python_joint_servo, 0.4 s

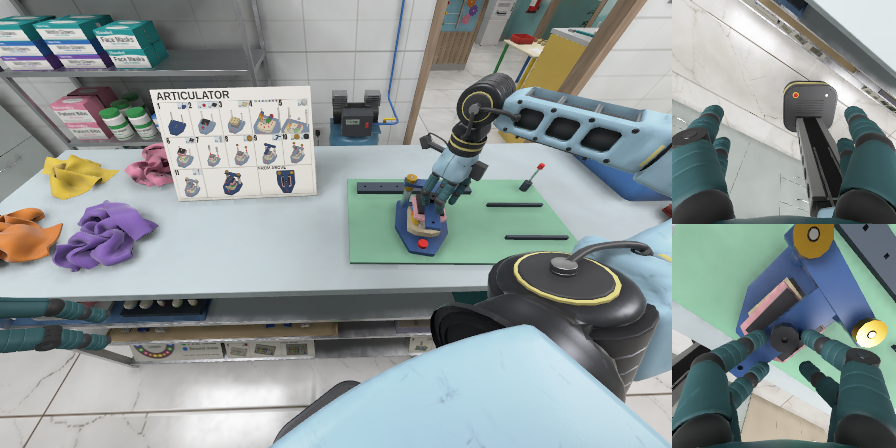R joints 62 110 -59 121 -80 89 -83, 317 -462 130, 0 0 -100, 11 -99 0, 32, tips 18 -24 131, 19 24 131, -19 24 131, -19 -24 131. L joints 125 65 -101 128 -65 98 -27, 350 216 214, 0 0 -100, 0 -100 0, 112, tips 19 66 131, 19 -66 131, -19 -66 131, -19 66 131. Torso joints 677. Base. Head -33 50. Camera 117 -43 514, 54 -35 -76, -55 -84 0
right.servo_j([1.079, 1.927, -1.034, 2.108, -1.393, 1.547, -1.456])
right.gripper.move(0.032)
right.move_thumb(0.018, -0.024, 0.131)
right.move_index(0.019, 0.024, 0.131)
right.move_middle(-0.019, 0.024, 0.131)
right.move_ring(-0.019, -0.024, 0.131)
left.servo_j([2.182, 1.131, -1.762, 2.227, -1.143, 1.703, -0.470])
left.gripper.move(0.112)
left.move_thumb(0.019, 0.066, 0.131)
left.move_index(0.019, -0.066, 0.131)
left.move_middle(-0.019, -0.066, 0.131)
left.move_ring(-0.019, 0.066, 0.131)
torso.move(0.677)
base.move(0.000, 0.000, 0.000)
head.move(-0.580, 0.868)

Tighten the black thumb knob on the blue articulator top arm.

right.servo_j([1.108, 1.900, -1.055, 2.051, -1.408, 1.570, -2.258])
right.move_thumb(0.018, -0.024, 0.130)
right.move_middle(-0.019, 0.023, 0.130)
right.move_ring(-0.019, -0.023, 0.131)
left.servo_j([2.184, 1.131, -1.760, 2.225, -1.141, 1.705, -0.471])
torso.move(0.676)
